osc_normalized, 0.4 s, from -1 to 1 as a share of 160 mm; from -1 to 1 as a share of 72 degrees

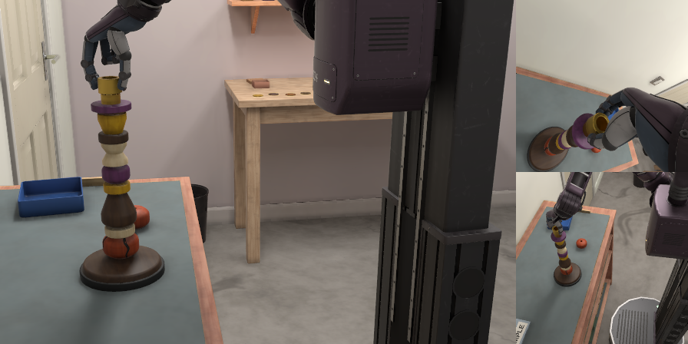R 472 31 1192, 0 0 -100, 79 -61 0, 32, tips 13 17 105, 20 61 106, 6 62 105, -8 34 56, -18 32 50. Base. Camera 477 1033 1359, -22 -93 -30, -97 23 0

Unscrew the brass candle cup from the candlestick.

[-0.002, -0.001, -0.002, 0.000, 0.005, 0.618, 0.67, 0.016, 0.144, -0.047, -0.011, -0.085, -0.026, -0.006, -0.077, -0.027, 0.000, 0.000, -0.021, 0.005, 0.000, -0.018, 0.000, 0.000, 0.000]
